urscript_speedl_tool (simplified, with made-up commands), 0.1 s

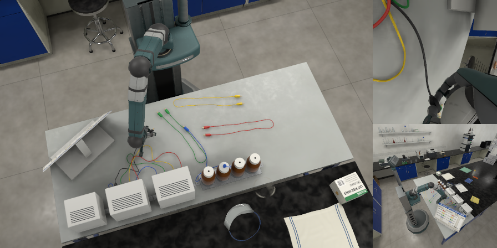R -231 1891 809, 67 66 33, -69 38 62, 2, tips 18 35 106, 19 59 107, 7 45 62. Base. Camera 1943, -3 91 41, 100 3 0

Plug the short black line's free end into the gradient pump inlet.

speedl(in_tool([0.034, 0.009, -0.069, 0.08, -0.41, -1.15]), a=5)
rq_move(255)
set_thumb([0.000, 0.000, 0.000])
set_index([0.000, 0.000, 0.000])
set_middle([0.000, 0.000, 0.000])
set_base([0.000, 0.000, 0.00])
